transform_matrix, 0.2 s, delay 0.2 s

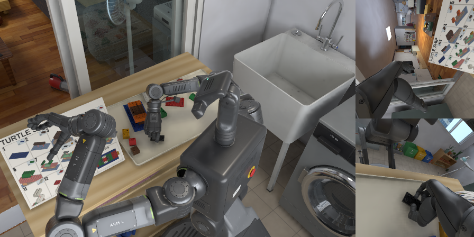R 388 -115 20, 0 0 -100, -60 80 0, 8, tips 18 30 107, 18 62 109, 7 45 63, -10 43 56, -22 41 51. L 425 371 412, 37 69 -63, -92 36 -15, 96, tips 15 12 123, 21 -106 124, 4 -106 125, -13 -107 122, -28 -104 102. Base. Camera -268 670 1201, 40 -57 -72, -80 -60 4
right matrix: -0.802 -0.598 0.000 0.388 -0.598 0.802 -0.002 -0.115 0.001 -0.002 -1.000 0.020; gripper: 0.008; thumb: 0.018 0.030 0.107; index: 0.018 0.062 0.109; middle: 0.007 0.045 0.063; ring: -0.010 0.043 0.056; little: -0.022 0.041 0.051
left matrix: -0.120 -0.922 0.367 0.425 -0.632 0.356 0.688 0.371 -0.766 -0.150 -0.625 0.412; gripper: 0.096; thumb: 0.015 0.012 0.123; index: 0.021 -0.106 0.124; middle: 0.004 -0.106 0.125; ring: -0.013 -0.107 0.122; little: -0.028 -0.104 0.102
base: 0.000 0.000 0.000

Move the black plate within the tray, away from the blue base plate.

right matrix: -0.801 -0.598 0.000 0.388 -0.598 0.801 -0.002 -0.115 0.001 -0.002 -1.000 0.008; gripper: 0.000; thumb: 0.018 0.036 0.105; index: 0.019 0.056 0.106; middle: 0.007 0.044 0.063; little: -0.022 0.041 0.052
left matrix: -0.118 -0.922 0.369 0.425 -0.631 0.356 0.689 0.371 -0.767 -0.152 -0.624 0.412
